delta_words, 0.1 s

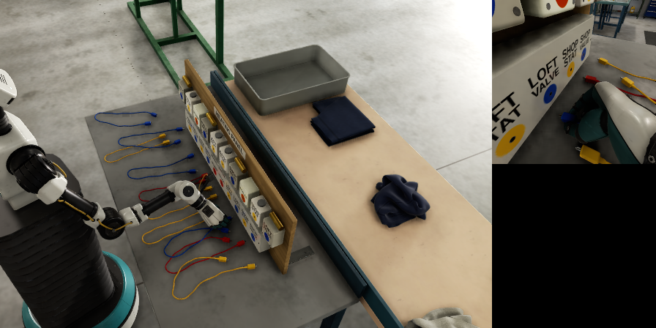R -20 1491 1108, 46 83 31, 56 0 -83, 5, tips 15 33 125, 16 61 126, 7 44 74, -10 41 66, -22 39 60. Base. Camera 1506, 3 72 69, 100 -4 0

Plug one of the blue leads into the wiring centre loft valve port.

R right 0 close 5t500508498i501492498m500500499r500500500l500500500 B500500500
